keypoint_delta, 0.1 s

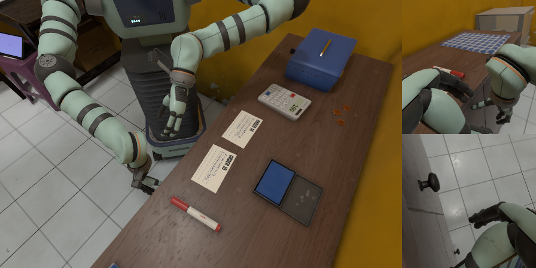R -151 613 205, 65 74 -18, -75 66 3, 81, tips 13 -10 103, 18 89 104, 3 90 105. L -119 427 320, -57 79 -21, -33 0 94, 50, tips 13 -8 105, 18 -70 106, 3 -70 105. Camera 1313, -3 83 56, 100 4 0

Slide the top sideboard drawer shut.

R505499497500502497500501499t513493497 L500500500498501504501501495t500500500i500500500
